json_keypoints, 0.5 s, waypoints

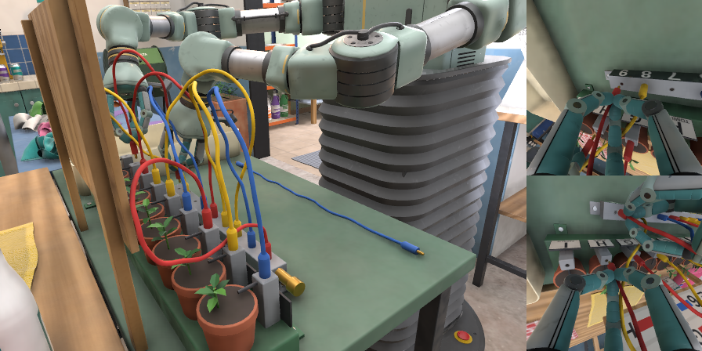R 647 -205 155, 17 39 -91, 37 83 43, 2, tips 0 -8 145, 8 3 146, -9 3 146. L 574 -153 89, 18 -39 -91, -38 82 -42, 2, tips 0 7 145, 9 -4 146, -9 -4 147. Base. Camera 826 552 348, -51 -77 -38, -82 57 -5
{"right": {"points": [626.6, -251.8, 263.4, 643.0, -213.9, 150.2, 651.0, -196.0, 159.4], "thumb": [0.0, -7.9, 145.1], "index": [8.4, 2.9, 145.9], "middle": [-9.2, 2.8, 146.0]}, "left": {"points": [552.9, -107.0, 197.6, 569.9, -144.4, 84.3, 578.1, -162.3, 93.5], "thumb": [0.0, 6.7, 145.1], "index": [9.2, -3.8, 146.1], "middle": [-9.2, -3.7, 146.6]}, "base": [0.0, 0.0, 0.000]}

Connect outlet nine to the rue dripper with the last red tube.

{"right": {"points": [630.5, -253.1, 253.4, 647.1, -214.6, 140.5, 654.5, -198.1, 149.0], "thumb": [0.0, -5.8, 143.5], "index": [2.2, 1.0, 142.5], "middle": [-2.1, 0.9, 142.7]}, "left": {"points": [556.0, -106.3, 186.0, 573.3, -144.4, 73.1, 580.8, -160.9, 81.6], "thumb": [0.0, 4.3, 143.4], "index": [1.9, -1.3, 142.4], "middle": [-1.5, -1.0, 142.7]}, "base": [-0.1, 0.0, 0.000]}
